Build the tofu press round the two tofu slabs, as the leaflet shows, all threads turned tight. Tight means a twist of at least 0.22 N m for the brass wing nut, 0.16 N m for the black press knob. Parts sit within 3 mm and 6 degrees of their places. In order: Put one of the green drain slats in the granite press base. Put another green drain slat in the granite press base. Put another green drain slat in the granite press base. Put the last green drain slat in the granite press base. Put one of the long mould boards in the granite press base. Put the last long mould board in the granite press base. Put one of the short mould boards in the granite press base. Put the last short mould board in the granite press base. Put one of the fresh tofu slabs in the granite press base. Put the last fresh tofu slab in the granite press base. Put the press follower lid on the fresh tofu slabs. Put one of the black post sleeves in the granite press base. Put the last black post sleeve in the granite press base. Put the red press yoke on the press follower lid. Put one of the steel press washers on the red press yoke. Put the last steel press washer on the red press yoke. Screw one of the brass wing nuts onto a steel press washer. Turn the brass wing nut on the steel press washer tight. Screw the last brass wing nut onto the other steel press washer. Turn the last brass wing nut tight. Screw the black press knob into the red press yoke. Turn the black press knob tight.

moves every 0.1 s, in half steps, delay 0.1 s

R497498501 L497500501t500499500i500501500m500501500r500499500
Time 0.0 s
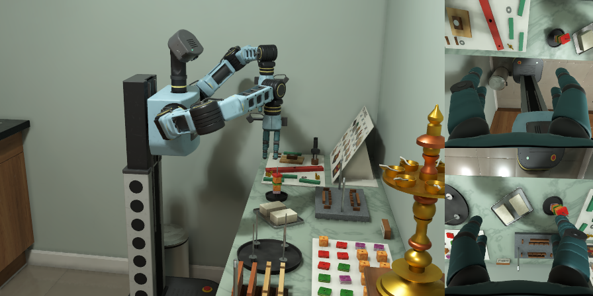C516 R545629684500600500514500599112t519434631i519566631m481566631r481434631e489587633 L547607769500600500486500401112t519566631i519434631m481434631r481566631e518566839

R488494493 L503514502t500488500i500512500m500512500r500488500
R471488479 L511536504
R448480462 L524568506t500489500i500511500m500511500r500489500
R427474446 L535594508t500489500i500511500m500511500r500489500
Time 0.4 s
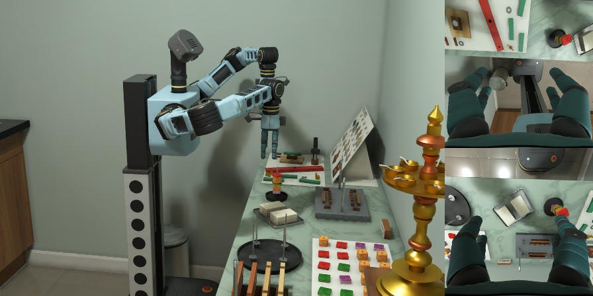C516 R543628682500600500514500599112t519434631i519566631m481566631r481434631e488587632 L549611770500600500486500401095t519555631i519444631m481444631r481556631e518567839

R414468433 L543614510t500489500i500511500m500511500r500489500
R404466426 L547624510t500489500i500511500m500511500r500489500e526542503
R402464425 L549628511t500489500i500511500m500511500r500489500e526542499
R405466428 L550630512t500489500i500511500m500511500r500489500e529544493
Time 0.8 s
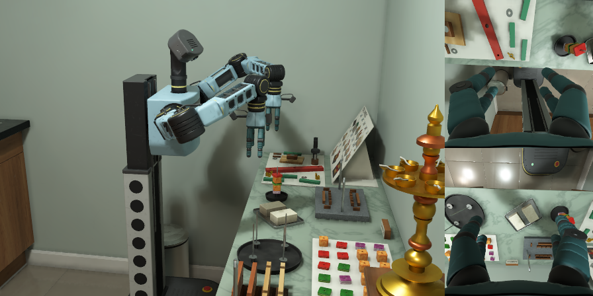C516 R529622670501600500514499599112t519434631i519566631m481566631r481434631e474591625 L556630771499600500486500401070t519542631i519456632m481456632r481544631e523574840

R418470438 L550630512t500489500i500511500m500511500r500489500e531548490
R433476451 L550632512t500488500i500511500m500511500r500488500
R456484468e463512497 L550628512t500493500i500512500m500512500r500488500
R477490485e480504498 L549624511t500494499i500505499m500505499r500495499
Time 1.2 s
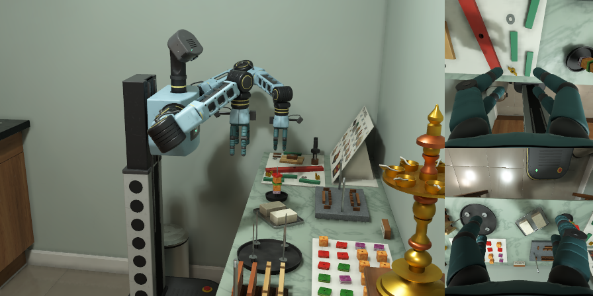C516 R516618659501600501514499599112t519434631i519566631m481566631r481434631e459597622 L565653773499600500486500401043t519528632i519469632m481469632r481531632e528582838

Re491496500 L543608510t500496499i500506499m500506499r500494499
R496498500 L534588510t500495499i500507498m500507498r500493498
L521558507t500487496i500520494m500520494r500480494
Lt500495499i500508498m500508498r500492498
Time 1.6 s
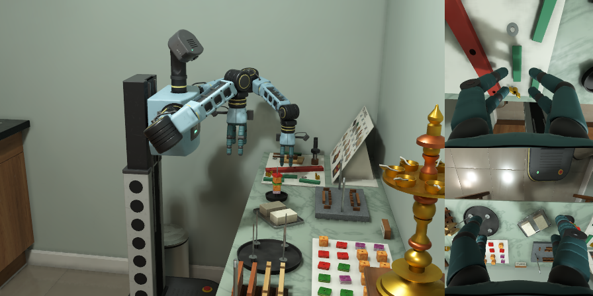C516 R514617658500600500514500599112t519434631i519566631m481566631r481434631e456597622 L572671775499600500486500401028t519522630i519477630m481477630r481523630e532590835

Lt500503502i500497502m500497502r500504502
Li500491503m500491503
L499500502t500505501
Lt500502500
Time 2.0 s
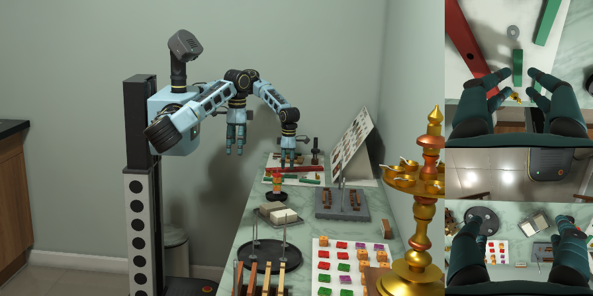C516 R514617658500600500514500599112t519434631i519566631m481566631r481434631e456597622 L573673775500600500486500401026t519522631i519479631m481479631r481521631e533592835

Lr500501500
hold
R498498503
R495498504
L499498502
R496498503
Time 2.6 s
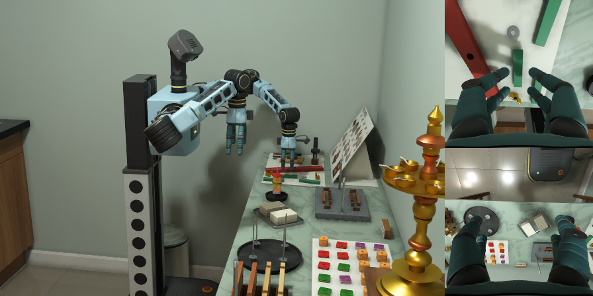C516 R514617658500600500514500599112t519434631i519566631m481566631r481434631e456597622 L573673775500600500486500401029t519523631i519477631m481477631r481523631e533592835

hold
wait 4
L499514502
L501532503
L501546503
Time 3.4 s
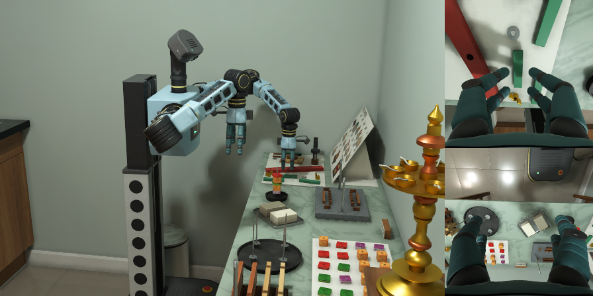C516 R513617658500600500514500599112t519434631i519566631m481566631r481434631e456597622 L573674775500600500486500401029t519523631i519477631m481477631r481523631e533592835

L501548503
L499544502
L499538502
L499526502
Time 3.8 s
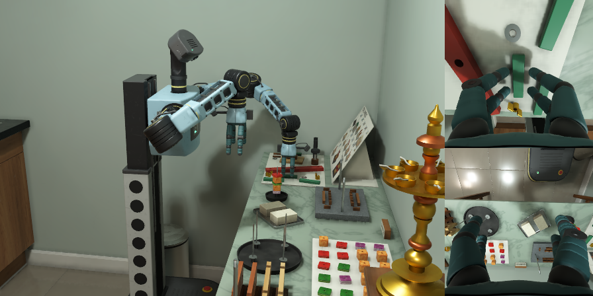C516 R514617658500600500514500599112t519434631i519566631m481566631r481434631e456597622 L574682775500600500486500401029t519523631i519477631m481477631r481523631e534596833

hold
hold
hold
Lt500495500i500504500m500504500r500495500
hold
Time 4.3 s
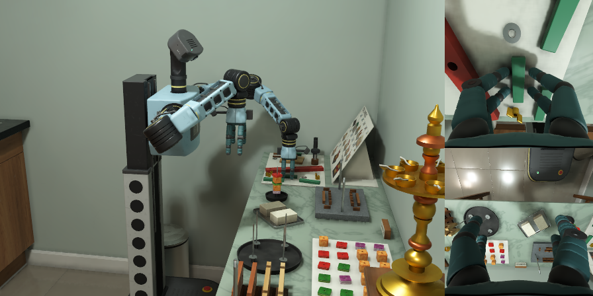C516 R513617658500600500514500599112t519434631i519566631m481566631r481434631e456597622 L574685775500600500486500401029t519523631i519477631m481477631r481523631e535597833

Lt500495500i500504500m500504500r500495500
Lt500495500i500504500m500504500r500495500
Li500504500m500504500r500495500
Lt500497500i500504500m500504500
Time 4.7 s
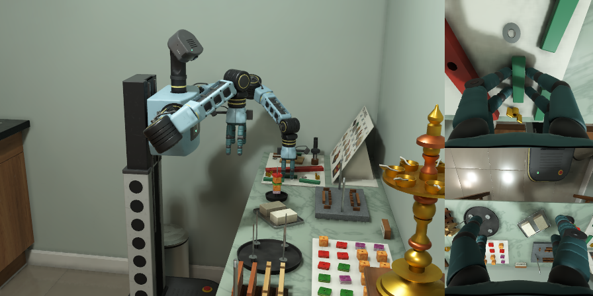C516 R513617658500600500514500599112t519434631i519566631m481566631r481434631e456597622 L574685775500600500486500401020t519517631i519481631m481482631r481518631e535597833

Lt500490496i500515494m500515494r500485494
Lt500480490i500529485m500529485r500471484
Lt500476486i500535478m500535478r500464477
Lt500478488i500533480m500533480r500467479
Lt500478488i500535478m500534478r500466478
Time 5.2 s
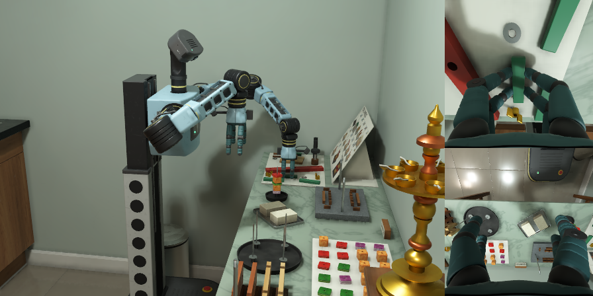C516 R514617658500600500514500599112t519434631i519566631m481566631r481434631e456597622 L574685775500600500486500401014t519514630i519484630m481484630r481514630e535597833

Lt500476487i500537476m500537476r500464476
Li500538475m500538475r500463475
hold
L497496501
L497478501
L498454503
L499426513500496500500e486464517
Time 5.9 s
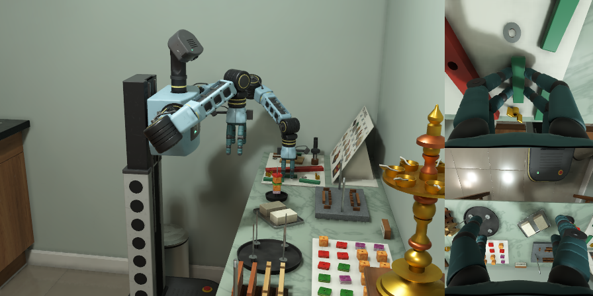C516 R514617658500600500514500599112t519434631i519566631m481566631r481434631e456597622 L574684775500600500486500401013t519514630i519484630m481484630r481514630e535597833

L497410526500490500500
L497408546500480500500
L496416564499472502500
L498434565499472502500
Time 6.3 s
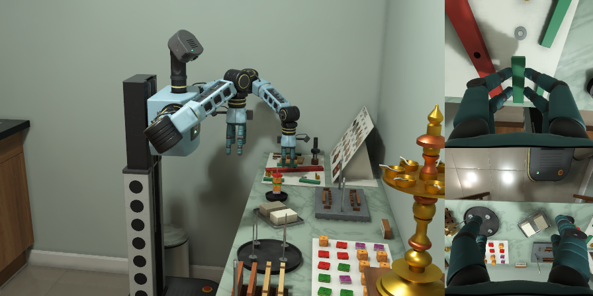C516 R513617658500600500514500599112t519434631i519566631m481566631r481434631e456597622 L574670779500600500491500400013t519514630i519484630m481484630r481514630e531591838

L498450556499476502500
L499472534
L497486517
L497496505502498501500
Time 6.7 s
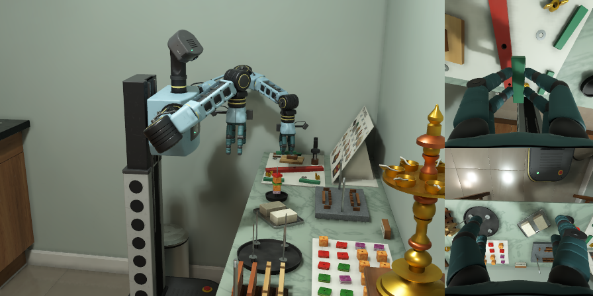C516 R513617658500600500514500599112t519434631i519566631m481566631r481434631e456597622 L573661788500600499506499400013t519514630i519484630m481484630r481514630e525588846

hold
Li500538474m500538474
hold
B502497497
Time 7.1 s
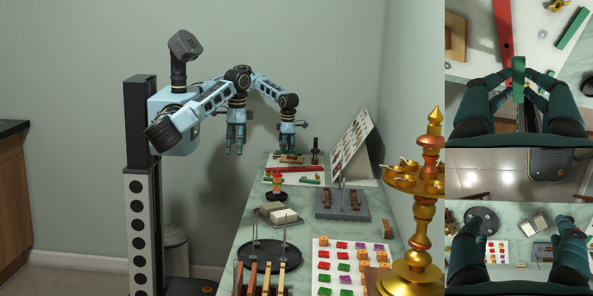C516 R514617658500600500514500599112t519434631i519566631m481566631r481434631e456597622 L573660789499600500507500400013t519514630i519484630m481484630r481514630e525588846

B507489490
B514478479
B521466469
B527456460
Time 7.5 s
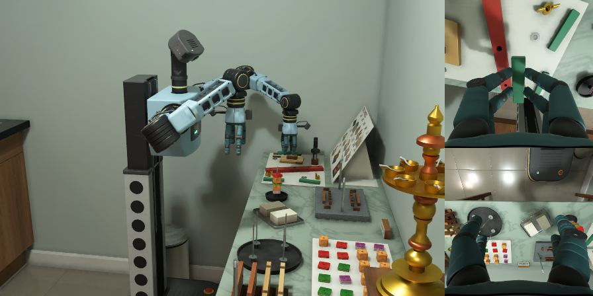C516 R512616653500600499517501599112t519434631i519566631m481566631r481434631e455597617 L576660782500600499504499400013t519514630i519484630m481484630r481514630e530588839

L500498491 B530450454
B532446451
B532446451
B531448453
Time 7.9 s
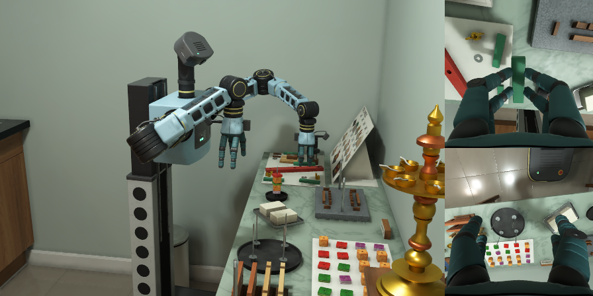C516 R509617621500600500530500595112t519434631i519566631m481566631r481434631e446597595 L588661741499600500491500400013t519514630i519484630m481484630r481514630e550588805

B527454458
B522462465
B516473474
B510485485
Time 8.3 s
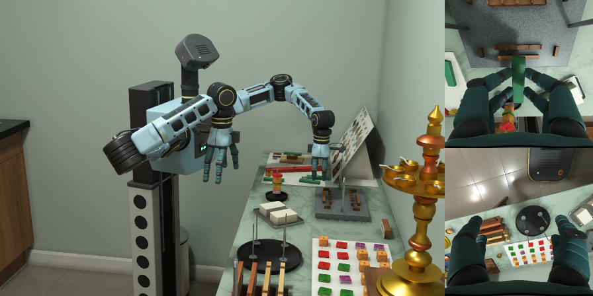C516 R500617592500600501542499591112t519434631i519566631m481566631r481434631e435597574 L594660701499600500478500402013t519514630i519484630m481484630r481514630e564588770

hold
hold
hold
hold
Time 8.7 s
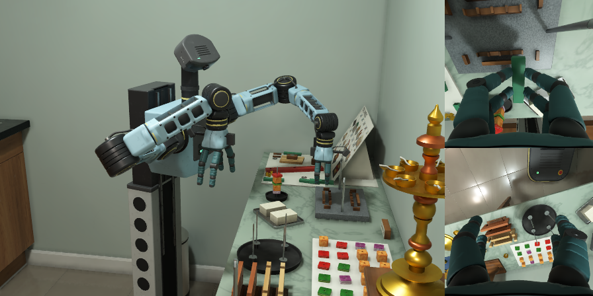C516 R498617588500600500544500590112t519434631i519566631m481566631r481434631e432597571 L595660694499600500476500403013t519514630i519484630m481484630r481514630e566588763

hold
hold
hold
hold
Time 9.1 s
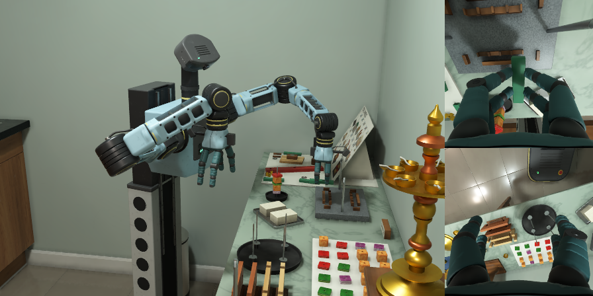C516 R498617588500600500544500590112t519434631i519566631m481566631r481434631e432597571 L595660694499600500476500403013t519514630i519484630m481484630r481514630e566588763

L501474503
L510450499
L543438492500496500500
L574450486500492500500
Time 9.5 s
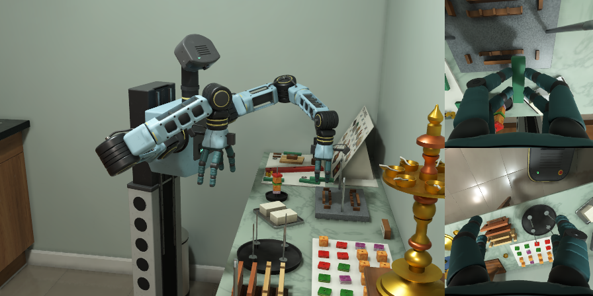C516 R498617588500600500544500590112t519434631i519566631m481566631r481434631e432597571 L595657694499600500476500403013t519514630i519484630m481484630r481514630e566587763

L589498484501490498500
L585550483501492498500
L560594490499494497500
L535612494
